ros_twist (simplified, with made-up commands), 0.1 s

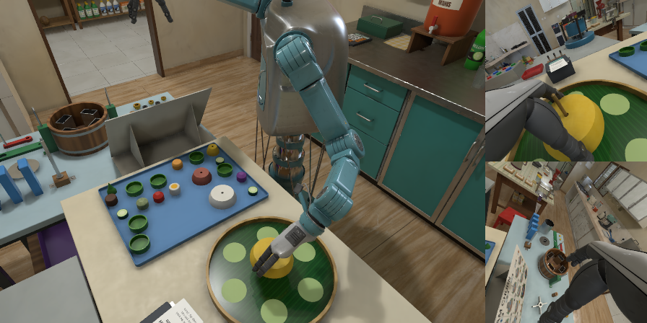R 504 35 479, 0 0 -100, 100 0 0, 96, tips 15 -12 123, 21 106 124, 4 106 125. L 153 668 76, 27 -18 -94, -70 -71 -7, 96, tips 16 13 123, 21 -103 125, 4 -103 126. Base. Camera 240 1146 813, -2 -76 -65, -100 3 0

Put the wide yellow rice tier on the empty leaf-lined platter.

right_twist: {linear: {x: 0.000, y: 0.000, z: 0.000}, angular: {x: 0.00, y: 0.00, z: 0.00}}
right_gripper: {position: 0.096}
right_thumb: {thumb_x: 0.000, thumb_y: 0.000, thumb_z: 0.000}
right_index: {index_x: 0.000, index_y: 0.000, index_z: 0.000}
right_middle: {middle_x: 0.000, middle_y: 0.000, middle_z: 0.000}
left_twist: {linear: {x: 0.001, y: 0.001, z: -0.136}, angular: {x: 0.00, y: 0.00, z: 0.00}}
left_gripper: {position: 0.086}
left_thumb: {thumb_x: 0.000, thumb_y: 0.000, thumb_z: 0.000}
left_index: {index_x: 0.000, index_y: 0.000, index_z: 0.000}
left_middle: {middle_x: 0.000, middle_y: 0.000, middle_z: 0.000}
cmd_vel: {linear: {x: 0.000, y: 0.000}, angular: {z: 0.00}}
